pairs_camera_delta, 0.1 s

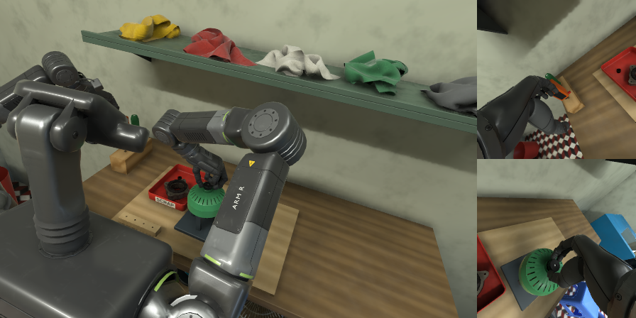R -91 75 820, -11 82 56, 99 2 17, 26, tips 15 26 124, 24 66 125, 6 68 125, -10 42 56, -22 42 50. L -449 -128 918, -11 82 56, -36 49 -79, 69, tips 15 -5 124, 21 -89 125, 5 -89 125, -12 -89 122, -27 -91 109. Base. Camera 711, 11 -82 -56

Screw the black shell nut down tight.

R: position x=+0 y=+1 z=-1 rotation rx=+3.3 ry=-24.1 rz=-16.4 grip=-1 thumb thumb_x=-2 thumb_y=+1 thumb_z=-1 index index_x=+0 index_y=+0 index_z=+0 middle middle_x=+0 middle_y=+0 middle_z=+0 ring ring_x=+0 ring_y=+1 ring_z=+0 little little_x=+0 little_y=+0 little_z=+0 | L: position x=+0 y=+0 z=+0 grip=+1 thumb thumb_x=+0 thumb_y=+0 thumb_z=+0 index index_x=+0 index_y=+0 index_z=+0 ring ring_x=+0 ring_y=-1 ring_z=+0 little little_x=+0 little_y=+0 little_z=+0 | base forward=+0 left=+0 turn_left=+0.0
